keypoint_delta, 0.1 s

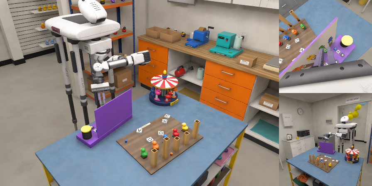R -237 763 1146, 17 78 -61, -96 0 -27, 13. Base. Camera 1846, 0 52 86, 100 0 0

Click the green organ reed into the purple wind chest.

R492568503498500502523500505 B500500500
